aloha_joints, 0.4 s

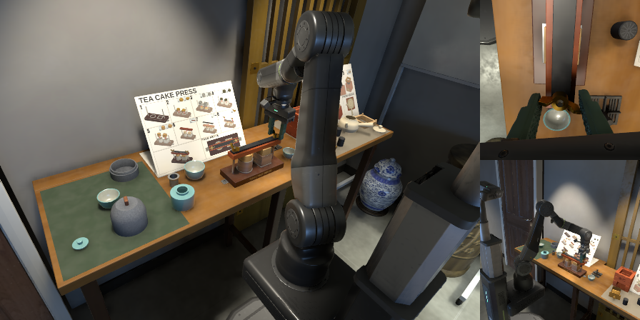R joints 23 28 86 0 66 59, 468 -242 942, 0 1 -100, 99 14 0, 43. Torso joints 378. Base. Camera -210 476 1472, 64 -52 -56, -59 -81 7
[0.400, 0.497, 1.496, 0.007, 1.149, 1.024, 0.39, 0.378, 0.000, 0.000, 0.000]

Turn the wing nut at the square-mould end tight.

[0.399, 0.496, 1.494, 0.008, 1.151, 1.033, 0.30, 0.378, 0.000, 0.000, 0.000]
